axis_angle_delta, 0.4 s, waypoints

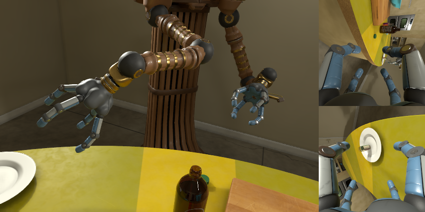R 703 -767 207, -8 -74 -67, 75 40 -53, 169, tips 0 -95 179, 94 0 179, 0 94 179, -94 0 179. L 679 -29 136, 46 -79 -41, 75 10 65, 91, tips 0 55 179, 57 0 179, 0 -55 179, -55 0 179. Camera 1403 -746 614, -82 35 -45, 36 93 7

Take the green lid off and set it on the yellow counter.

done
